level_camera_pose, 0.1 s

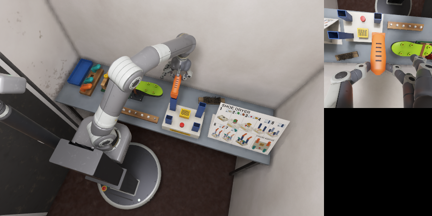R 94 998 708, -5 100 0, -95 -5 29, 34, tips 0 -30 175, 30 95 176, 0 28 177, -30 95 176. Base. Camera 1368, -1 90 44, 100 1 0
R524749427495600500405495529034t500500500i500500500m500500500r500500500 B500500500

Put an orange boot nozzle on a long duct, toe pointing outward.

R524750427495600500405495529019t500529489m500456479
